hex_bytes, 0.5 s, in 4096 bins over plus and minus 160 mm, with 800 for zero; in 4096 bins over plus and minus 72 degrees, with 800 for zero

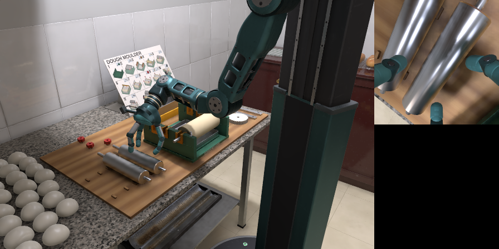R -170 565 960, -21 94 -27, 59 34 73, 84, tips 0 -51 153, 43 25 153, -44 25 153. Base. Camera 644, -1 44 90, 100 1 0

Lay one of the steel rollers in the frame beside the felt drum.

80589F9AA7F480A80A6DF800800800800800800800800800800800800
